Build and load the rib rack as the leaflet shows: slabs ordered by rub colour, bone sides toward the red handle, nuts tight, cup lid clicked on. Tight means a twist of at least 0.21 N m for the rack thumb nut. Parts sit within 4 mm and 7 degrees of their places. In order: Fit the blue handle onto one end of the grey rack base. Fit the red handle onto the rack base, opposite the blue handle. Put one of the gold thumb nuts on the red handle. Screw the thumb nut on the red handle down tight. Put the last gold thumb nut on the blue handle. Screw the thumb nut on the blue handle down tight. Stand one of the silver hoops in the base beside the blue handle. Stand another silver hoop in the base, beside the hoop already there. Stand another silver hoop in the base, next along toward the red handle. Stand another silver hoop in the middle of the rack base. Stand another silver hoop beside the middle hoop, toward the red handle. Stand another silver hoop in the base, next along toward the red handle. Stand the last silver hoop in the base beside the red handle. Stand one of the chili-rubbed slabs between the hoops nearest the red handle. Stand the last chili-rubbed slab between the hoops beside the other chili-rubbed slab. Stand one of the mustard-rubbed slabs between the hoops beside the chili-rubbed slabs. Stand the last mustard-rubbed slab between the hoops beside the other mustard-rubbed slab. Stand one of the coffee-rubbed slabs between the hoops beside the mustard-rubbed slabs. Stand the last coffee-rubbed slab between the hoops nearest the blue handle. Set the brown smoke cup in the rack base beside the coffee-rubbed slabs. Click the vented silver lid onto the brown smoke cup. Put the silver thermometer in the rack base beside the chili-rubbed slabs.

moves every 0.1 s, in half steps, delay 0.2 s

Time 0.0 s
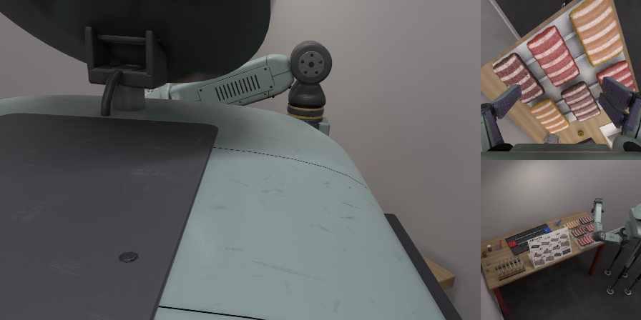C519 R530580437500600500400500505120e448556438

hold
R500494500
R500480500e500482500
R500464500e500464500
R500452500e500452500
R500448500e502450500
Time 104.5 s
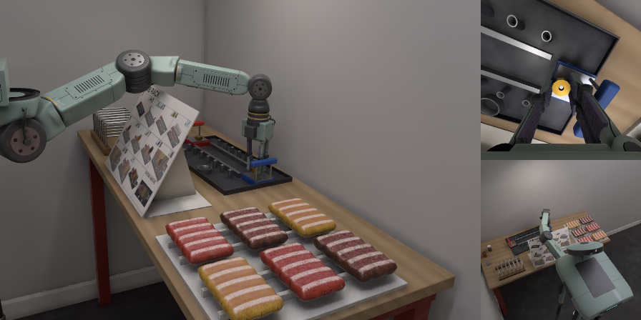C519 R517613566500600500580500440027e427545563

Re499490496
R499500498e502476484
Re504468476
Re507468473
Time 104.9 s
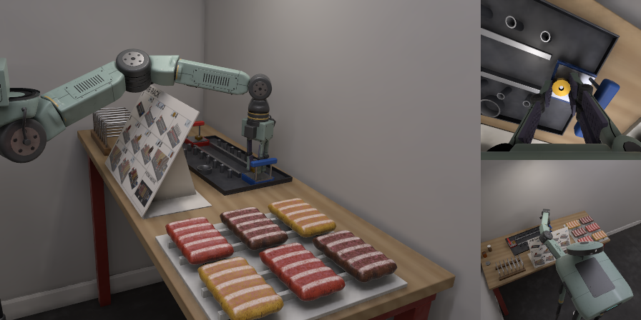C519 R517613566500600500579500439027e427543561

Re507470471
Re507472471
hold
Re503488488
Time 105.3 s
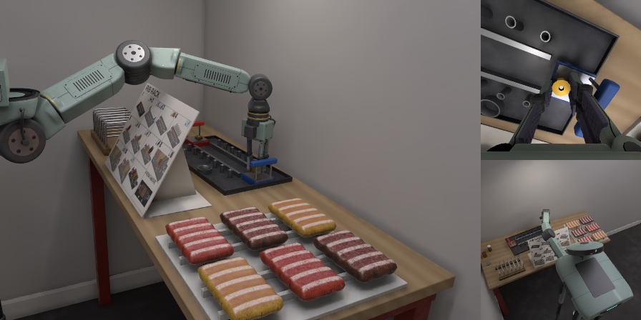C519 R517613566500600500579500439027e429537555

hold
hold
hold
R499500498500522500500
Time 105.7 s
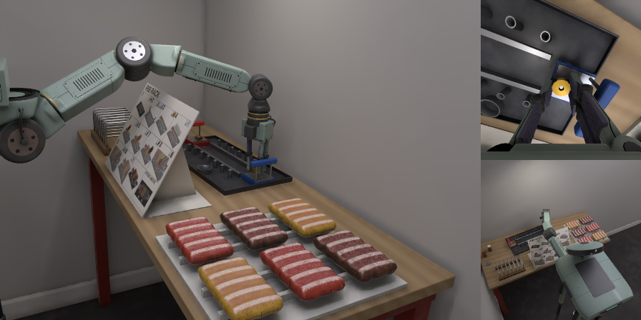C519 R517613566500600500579500439027e429535554

R499500498500560500500
R499500498500586500500
R499500498500592500500
R499500498500596500500
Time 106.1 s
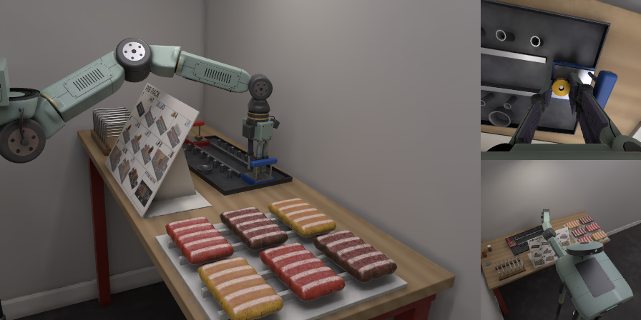C519 R517613566500600500553500415027e429537556

R499500498500596500500
R499500498500598502500
R499500498500596502500
R496500499500596500500
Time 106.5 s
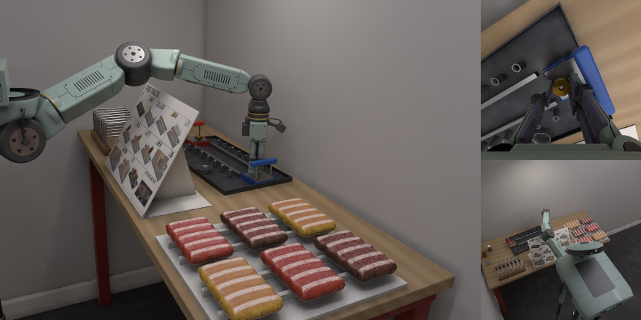C519 R518614566500600500476500403027e428540559

R496500499500594500500
R496500499500596500500
R496500499500596502500
R496500499500572502500
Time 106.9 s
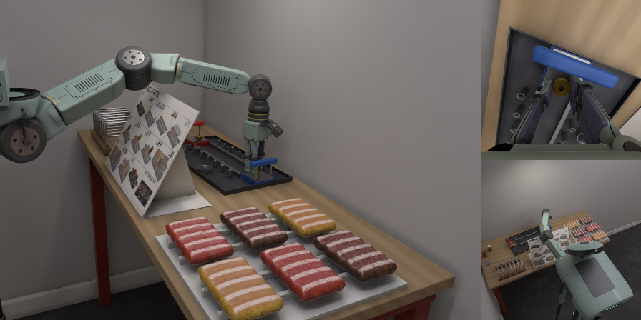C519 R518614565501600500425500434027e427543562

R496500499500534500500
hold
hold
hold
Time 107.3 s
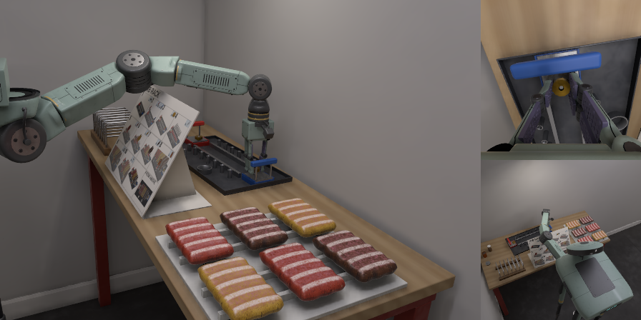C519 R518614565500600500408500461027e427545563

Re503480486
Re504466476
Re507466473
Re507468471
Re508468469
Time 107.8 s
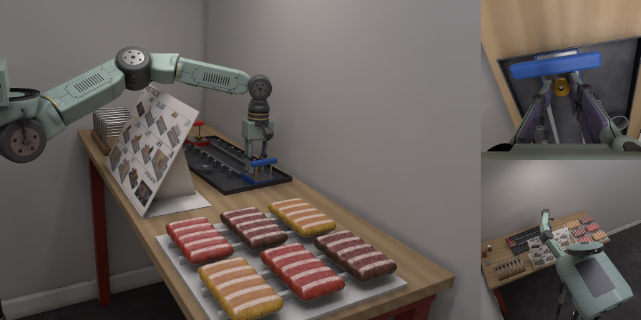C519 R518614565501600499408500461027e428540559

Re507474473
hold
hold
hold
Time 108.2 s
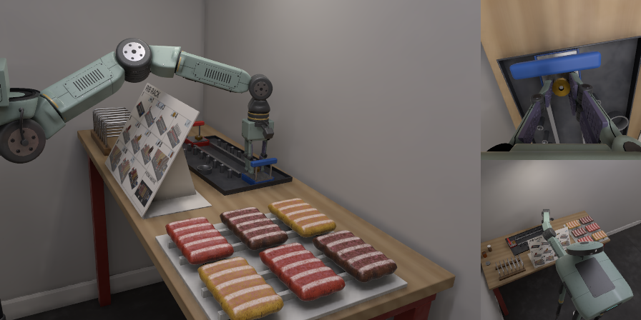C519 R518614565501600500408500461027e429536554

R496500499501522502500
R496500499501560502500
R496500501500588500500
R496500501500594500500
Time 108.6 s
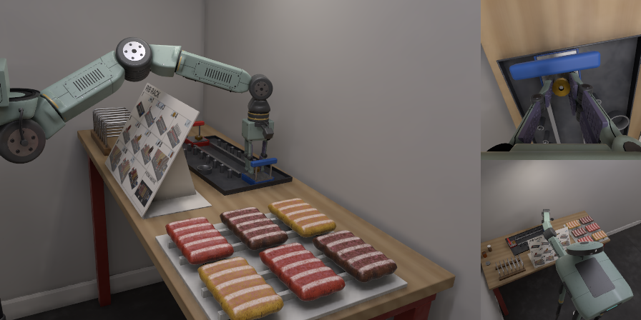C519 R518614565500600500402500481027e429536555

R498500501500594500500
R498500501500596500500
R498500501500596500500
R498498501500594500500
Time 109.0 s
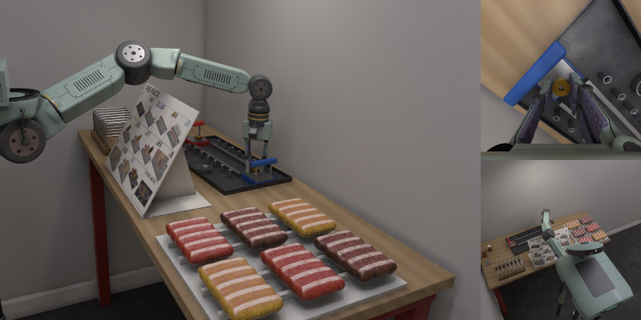C519 R518614565500600500408500540027e428540558

R498498501500592500500
R498498501500566500500
hold
hold
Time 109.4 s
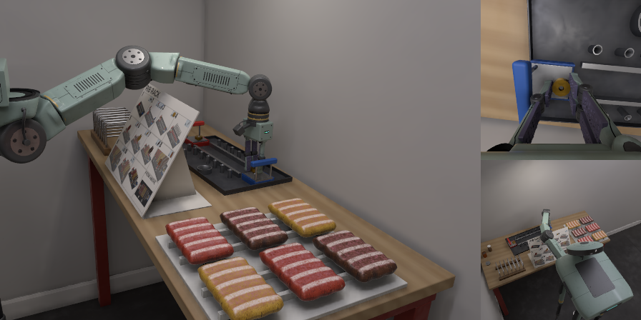C519 R517614565500600500453500588027e427543561

R498498501502500500500
hold
R498498501500500500510
R500498502500498500508
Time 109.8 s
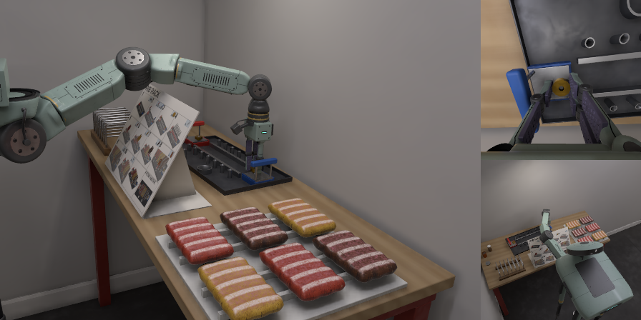C519 R517614565500600500458500591027e427543561

hold
R500500500
R500502500500498500500
R500500500500468500500
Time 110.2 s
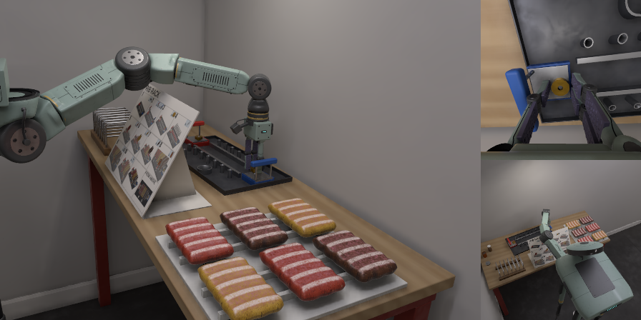C519 R517613566500600500458500591035e427543561

R500500500500430500500
R500500498500408500500
R500500498500406500500
R500500500500408500500
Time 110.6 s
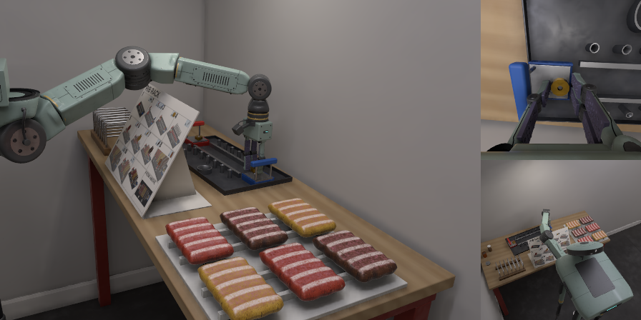C519 R517614565500600500430500572035e427542560

R500500500500404500500
R500500500500404500500
R500500500500404500500
R500500500500404500500
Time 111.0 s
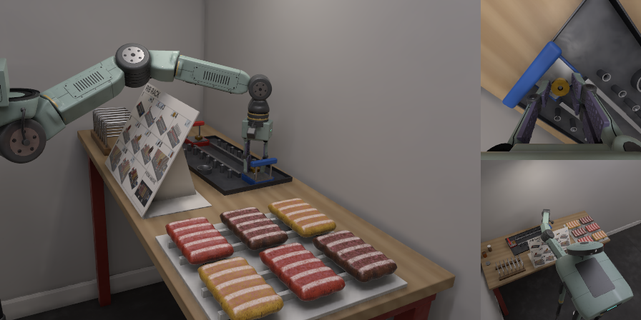C519 R517614565500600500400500502035e428540558

R500500500500406500500
R500500500500406500500
R500498500500404500500
R500498500500406500500
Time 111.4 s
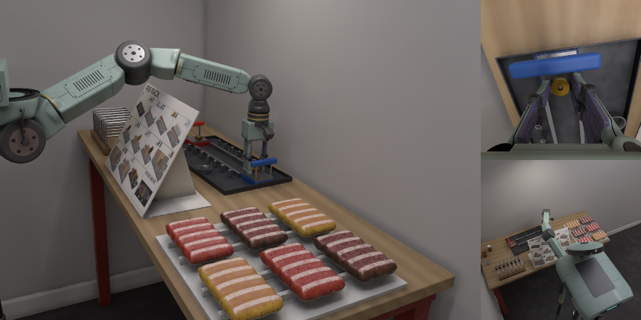C519 R517614565500600500417500444035e429538556

R500500500500406500500
R500500500500404500500
R500500502500404500500
R500500500500402500500
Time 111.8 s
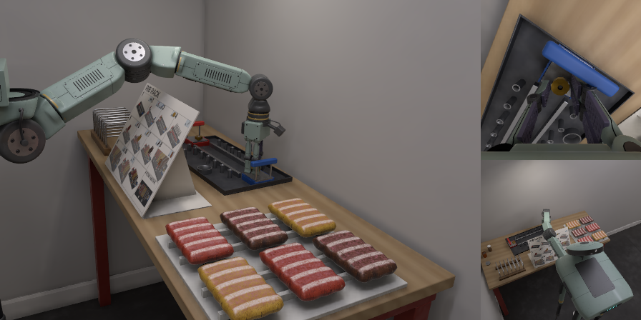C519 R517614565500600500472500404035e429536554

R500500498500402500500
R500500498500406500500
R500500502500406500500
R500500500500406500500
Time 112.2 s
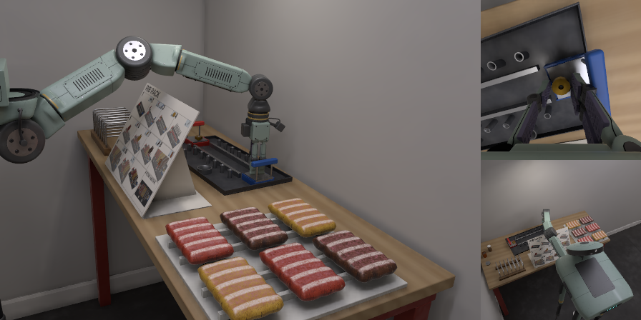C519 R517614565500600500542500409035e430534552

R500500500500404500500
R500500500500402500500
R500500500500404500500
R500500500500404500500
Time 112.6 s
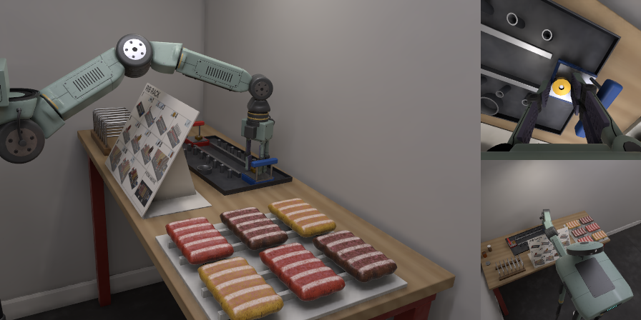C519 R517614565500600500590500457035e430532550

R500500500500404500500
R500500500500406500500
R500500500500404500500
R500500500500404502500
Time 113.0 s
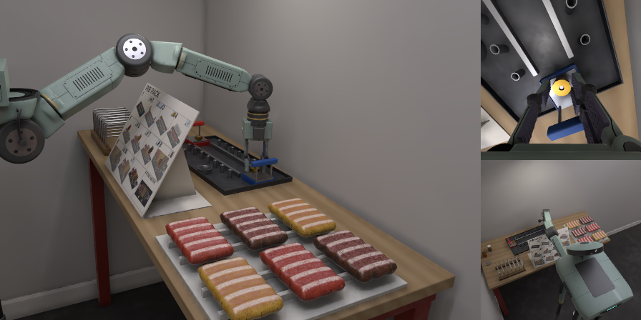C519 R517614565501600500594500534035e430532550

R500500500500408502487
R502498500500440500500
R502496500500476500500
R500498500500496500500
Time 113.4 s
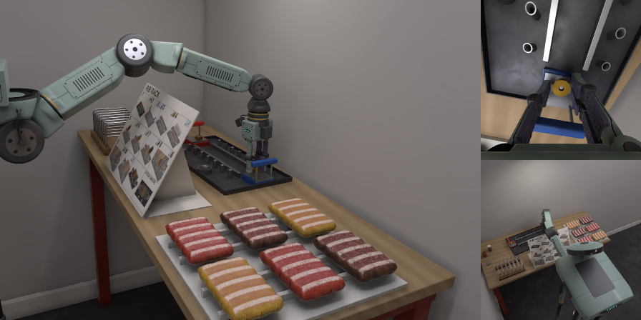C519 R517614565500600500561500579032e430532549

R500498500
hold
R500498500500500500491
R500498500500504500500
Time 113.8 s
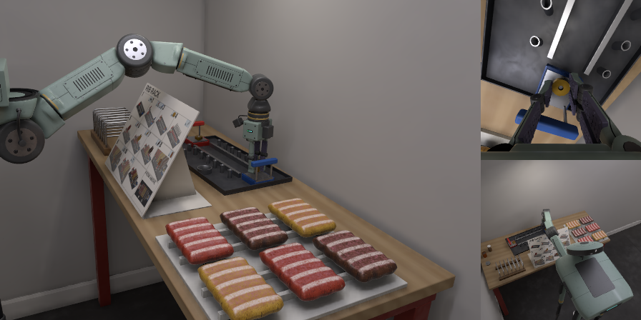C519 R517613565500600500557500582027e431533549

R500498500500536500500
R500498500500572500500
R500498500500592500500
R500498500500596500500
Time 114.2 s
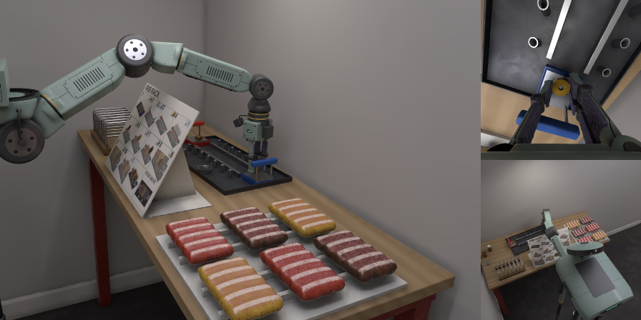C519 R517613565500600500571500571027e430534551

R500498500500598500500
R500496500500598500500
R500496500500596500500
R500496500500596500500
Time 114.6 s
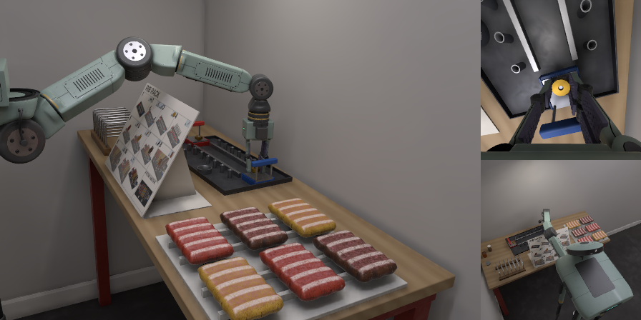C519 R517613565500600500600500508027e429536554

R500496500500596500500
R498496500500596500500
R498496500500596500500
R498496500500598500500
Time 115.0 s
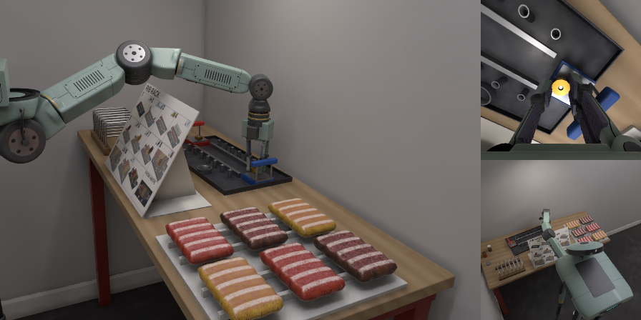C519 R518614565500600500581500442027e428539558

R498496500500598500500
R498496500500596500500
R498496500500596500500
R498496500500594500500
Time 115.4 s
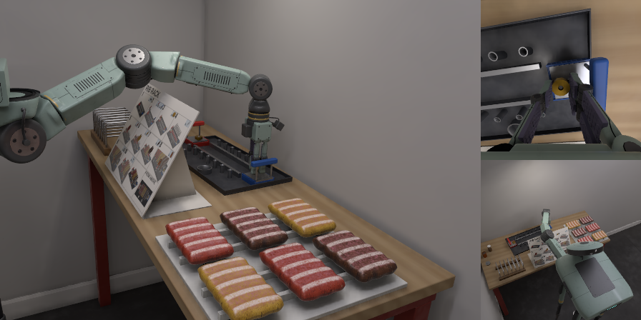C519 R518614565500600500523500403027e427542561

R498496500500564500500
R498496501500528500500
hold
hold
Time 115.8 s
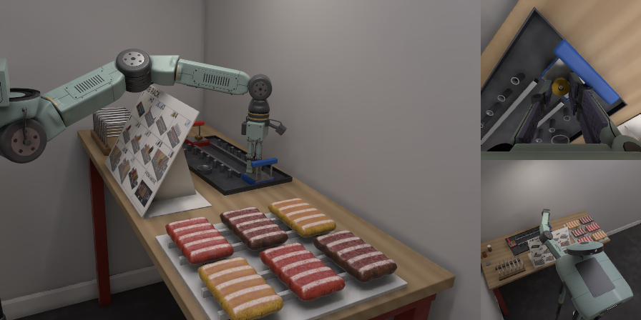C519 R518614565500600500468500405027e427544562

hold
R498496500e503484488
Re505472479
Re506468475
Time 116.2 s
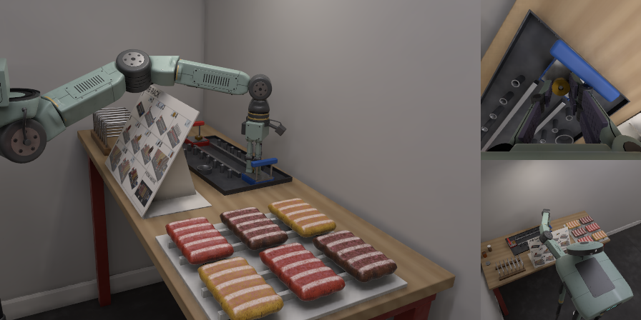C519 R518614565500600500467500405027e427543561

Re507466471
Re509470471
Re510472469
hold
